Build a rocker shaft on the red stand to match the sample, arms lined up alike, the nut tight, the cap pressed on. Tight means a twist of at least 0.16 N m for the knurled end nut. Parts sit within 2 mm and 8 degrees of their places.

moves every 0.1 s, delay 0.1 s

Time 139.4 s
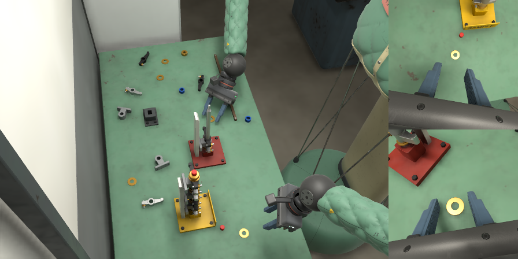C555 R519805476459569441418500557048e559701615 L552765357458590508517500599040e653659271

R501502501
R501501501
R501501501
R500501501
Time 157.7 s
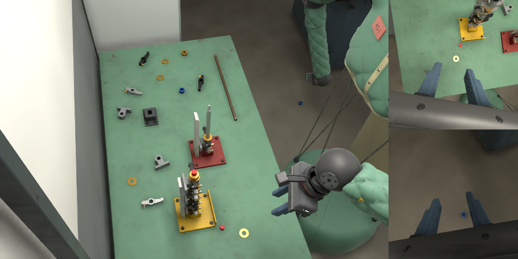C555 R677931644500569572600500501043e641774621 L551728351458590507517500599040e674674270

R500520500e499520501 L501520500e499522500
R500522500e500522500 L501521500e498521500
R500522500e499522501 L501520500e498522500
R500523500e499523501 L501521501e498523500
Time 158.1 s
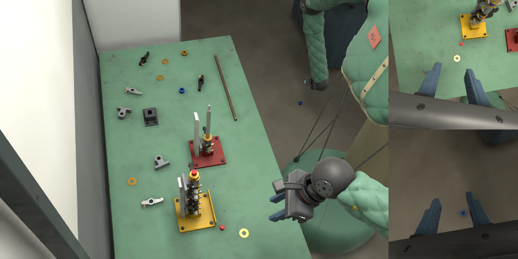C555 R677940644500569572600500501043e641783621 L551737351458590508517500599040e674683270

R500523500e499523500 L501522501e498524500
R500523500e500523499 L501523500e498523500
R500521500e500521500 L501521500e499521500
R500520500e499520501 L501518500e499520500
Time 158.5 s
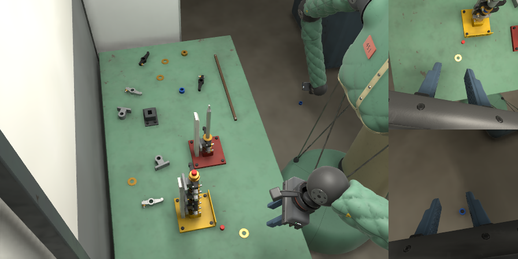C555 R677950644500569572600500501043e641793621 L551747352458590507517500599040e673693270

R501521500e499521501 L501519501e498521500
R500521501e500521501 L501520501e498522500
R500521500e500521500 L501521501e498522500
R500521500e500521500 L501521500e499521500
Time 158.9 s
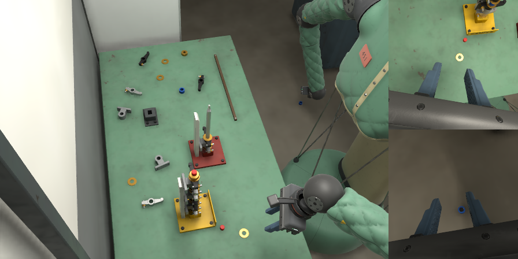C555 R677960644500569572600500501043e641804621 L551757352458590508517500599040e673704270

R501522500e500522499 L501521500e499521500
R500521500e499521500 L501519500e498521500
R500521500e499521501 L501519501e498521500
R500522500e500522501 L501521501e498522500
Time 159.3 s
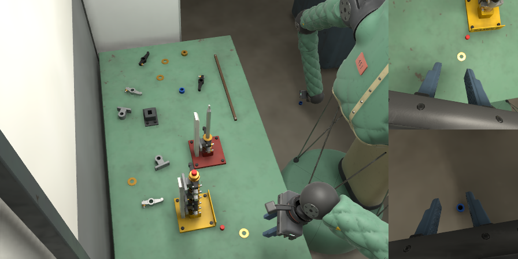C555 R677968644500569572600500501043e641813621 L551765351458590507517500599040e673713270

R501523500e500523501 L501522500e498523500
R500521500e499521501 L501520500e499523500
R500518500e498519502 L501517500e499521500
R500514500e498515504 L501514501e498519500
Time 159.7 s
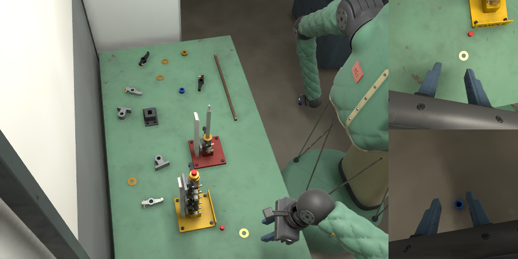C555 R678977644500569572600500501043e641820621 L551774351458590507517500599040e674720270

R500511500e498512504 L501510501e498514500
R500507501 L501506500e499507500
Le499502500
hold
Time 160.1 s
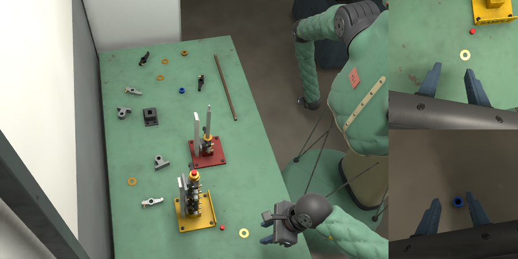C555 R678982644500569572600500501043e641825622 L551779351458590507517500599040e674726270

hold
hold
hold
R500502501 L501499501
R500504502
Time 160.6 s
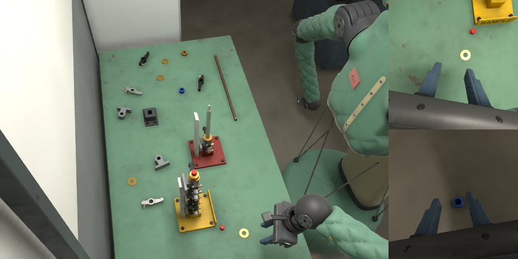C555 R678982644500569572600500501043e641825622 L551779351458590507517500599040e674726270

R501505503
R501506503
R501506502
R501505502
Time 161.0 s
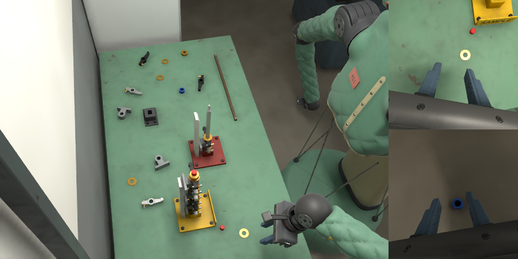C555 R678984646500569572600500501043e641827621 L551779352458590507517500599040e674726270

R501505502
R500505503
R500505502
R500505503
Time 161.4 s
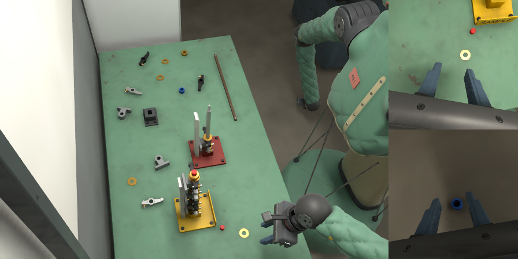C555 R678986647500569572600500501043e643829619 L551779352458590508517500599040e674726270

R501505503
R501505503
R501505502
R500505502
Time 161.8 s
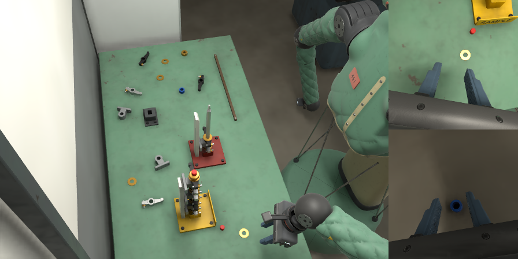C555 R678989648500569572600500501043e644831617 L551779352458590508517500599040e674726270

R500505502
R500505503
R500505502
R500506500
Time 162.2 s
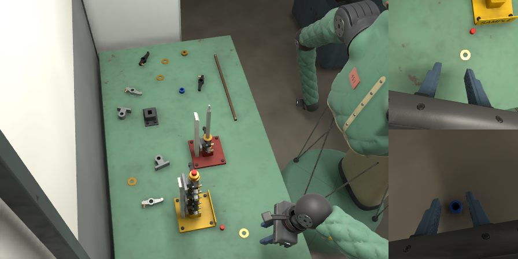C555 R678991649500569572600500501043e645832615 L551779352458590508517500599040e674726270

R500506500
R500506500
R500505500
R500506500
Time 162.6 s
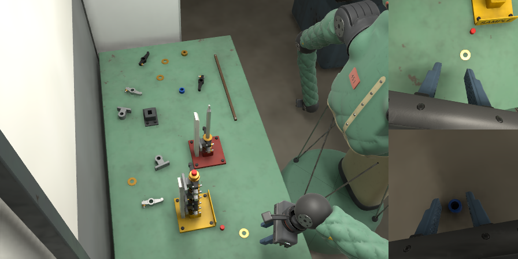C555 R678993649500569572600500501043e646835612 L551779352458590508517500599040e674726270

R501505500
R500504500
R500503500
R500503500
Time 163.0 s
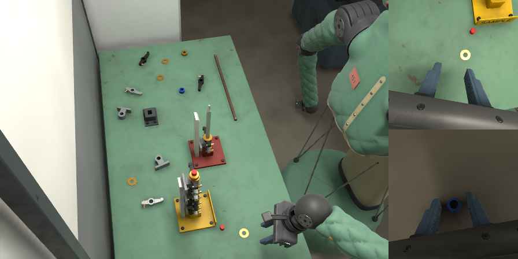C555 R678995649500569572600500501043e647836611 L551779352458590508517500599040e674726270

R501504500
R500504500
R500500500
hold
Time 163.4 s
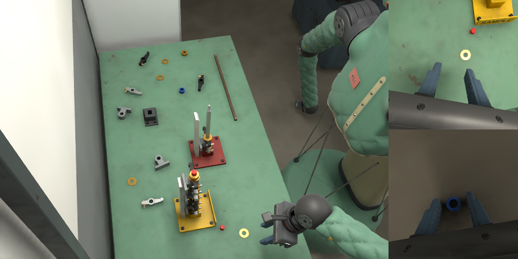C555 R678996649500569572600500501043e647837610 L551779351458590508517499599040e674726270

hold
hold
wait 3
R501499500500500500472
hold
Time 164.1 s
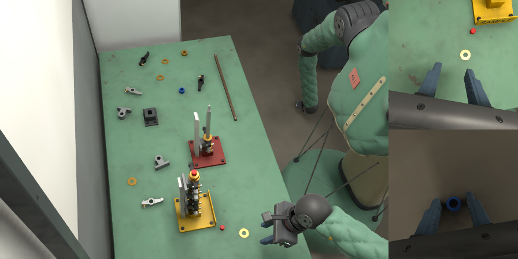C555 R678996649500569572600500501043e647837610 L551779351458590508517500599040e674726270

hold
hold
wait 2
R500499500 L501498501
R500496500e500495501 L501495501e499496500
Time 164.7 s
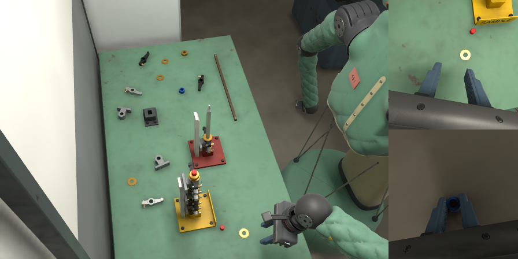C555 R679996649500569572600500501022e647836610 L551779352458590508517500599040e674726270

R499492501e500491501 L501490500e499491500
R500487501e500487500 L501486500e499486500
R500484500e500483499 L501482500e498483500
R500480500e499479500 L500479501e498480500
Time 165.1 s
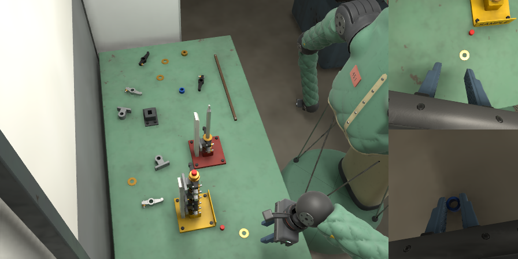C555 R679991649500569572600500501022e647832610 L552774351458590507517500599040e674721270

R500476500e498476503 L500475501e498478500
R500474500e498474506 L501473501e498478500
R500475500e498475505 L501473500e499479500
R500479500e500479500 L501478500e499480500
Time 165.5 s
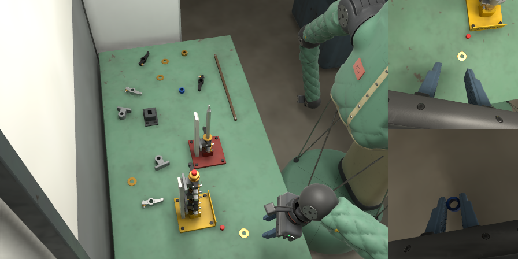C555 R679980649500569572600500501022e646821612 L551763352458590507517500599040e674713270

R500479499e500479499 L501479501e498479500
R501478499e500478500 L501477501e498477500
R500479500e500479499 L501477501e498478500
R500480500e500480499 L501478500e499479500
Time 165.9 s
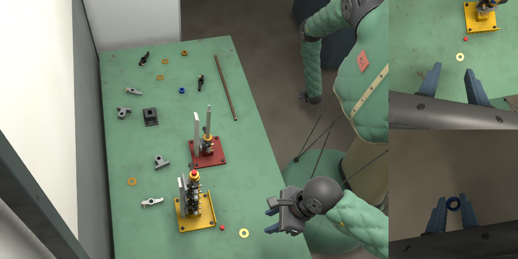C555 R679972649500569572600500501022e646813612 L551755352458590507517500599040e674704270

R500477500e499477501 L501476500e499478500
R500478500e500478500 L500477501e498478500
R500478500e500477500 L501476501e498477500
R500479500e500479500 L501478501e498478500
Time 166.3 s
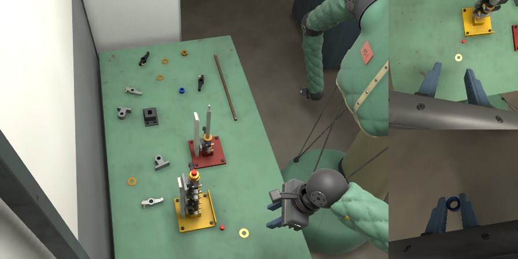C555 R678963649500569572600500501022e646804612 L551746352458590508517500599040e674695270

R500479500e499479500 L501478500e499479500
R500479500e500479499 L501478500e498479500
R500478500e500478500 L501476500e498477500
R501478500e500478500 L501477501e498477500
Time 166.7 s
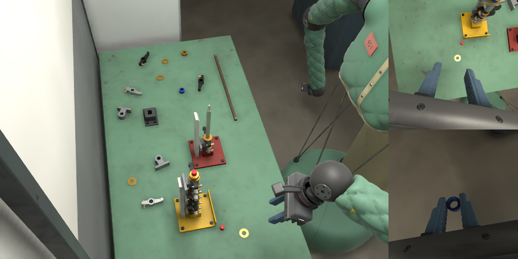C555 R678954649500569572600500501022e646795612 L551737351458590507517500599040e674686270

R501477501e499477501 L501476501e498478500
R500479500e500479500 L501478501e498479500
R500478500e499478501 L501477501e498478500
R500480500e500479500 L501478501e498478500
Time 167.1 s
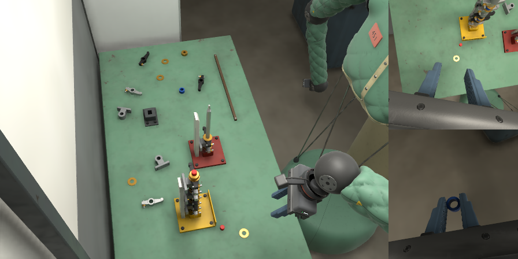C555 R679945649500569572600500501022e646786612 L551728352458590508517500599040e674677270

R500480501e500479500 L501478500e498479500
R500479500e500479500 L501478500e498480500
R500478500e499478500 L501478501e498478500
R500478500e499478500 L501478501e498478500
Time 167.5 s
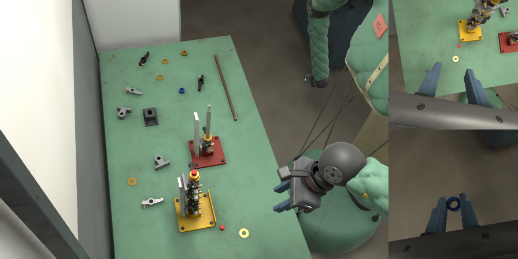C555 R678936649500569572600500501022e646777612 L551719352458590508517500599040e674668270

R501480500e500479500 L501478501e498479500
R501480500e500479500 L501478500e499479500
R500480500e500480500 L501478501e498479500
R500480500e499479499 L501479501e498479500
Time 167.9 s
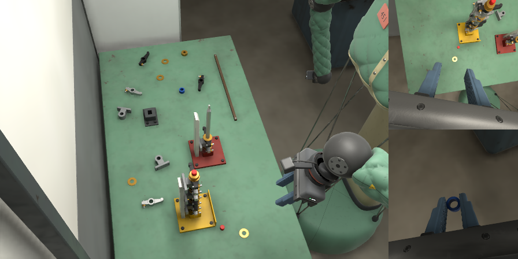C555 R678928649500569572600500501022e647769612 L551710351458590508517500599040e674660270

R500481501e500480498 L501480501e498479500
R500483500e501482495 L501482500e498479500
R501487500e502486495 L501486500e498482500
R501491500e501491497 L501490501e498488500
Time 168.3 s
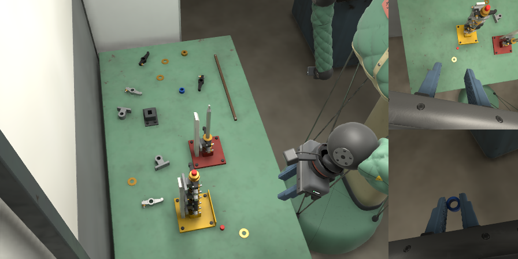C555 R678921649500569572600500501022e647763611 L551704351458590507517500599040e674653270

Re499495500
hold
hold
R496494495
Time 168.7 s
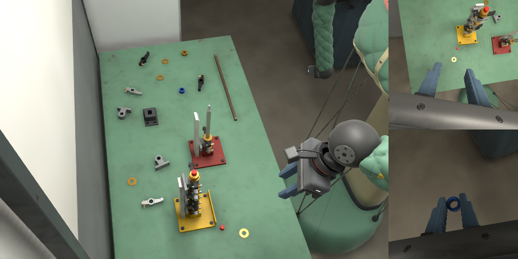C555 R679920649500569572600500501022e647761610 L551703352458590508517500599040e673650270

R492488488
R486480480500498501500
R482475473499496501500
R476468467500492500500
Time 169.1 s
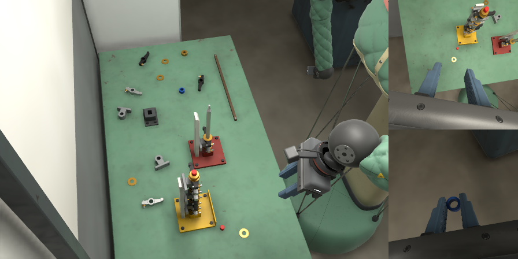C555 R673913641497570572600500503022e642754617 L551703352458590507517500599040e673650270

R472464461500487500500
R469461457500484500500 L502498500
R470460457500483501500e477481514
R469461457500482501500
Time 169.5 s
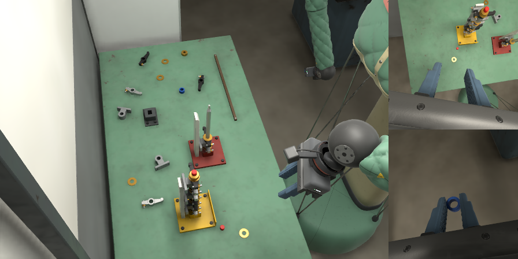C555 R661897624483570569597500523022e633745625 L551703351458590507517500599040e674650270

R469461457501482501500
R468460457501481501500
R467460456500481501500
R468460456500480500500
